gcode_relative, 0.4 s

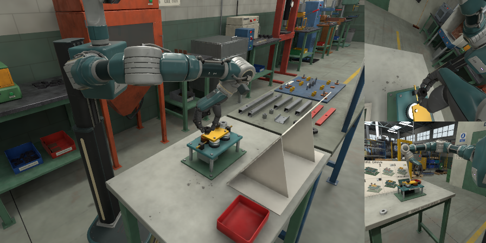R 515 -168 178, 0 1 -100, -96 -28 0, 19, tips 15 29 124, 24 64 126, 6 63 125, -10 43 56, -22 42 51. Base. Camera 584 -860 566, -20 86 -46, 98 21 -3

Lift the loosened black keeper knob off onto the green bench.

G91 G1 X14.2 Y-91.3 Z-3.6 A-0.6 B0.2 C-45.7 S4.9
